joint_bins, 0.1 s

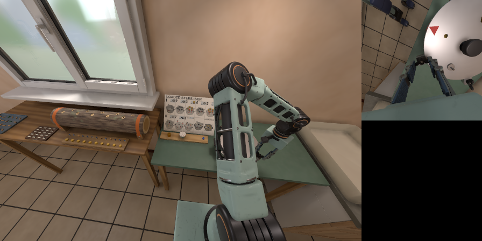R joints -13 57 -69 112 63 61 145, 392 -272 184, 0 0 -100, 77 64 0, 40. Torso joints 439. Base. Camera 0 144 798, 70 7 -71, 11 -99 0

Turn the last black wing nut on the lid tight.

129 128 128 127 128 129 128 64 128 128 128 128
